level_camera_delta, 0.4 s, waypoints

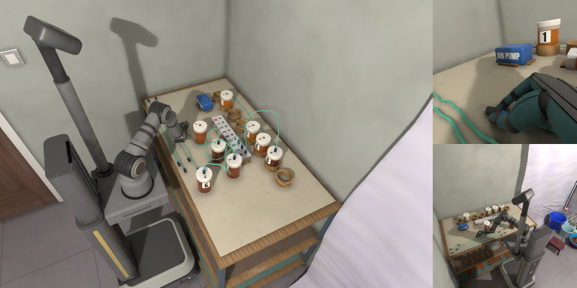R -224 1169 1257, -52 57 64, 75 -6 66, 3, tips 15 27 104, 14 47 106, 6 38 53. Base. Camera 1187, 0 73 68, 100 0 0

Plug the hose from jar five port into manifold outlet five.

R517424493491504492497t499512496i502485494m500500499 B500500500
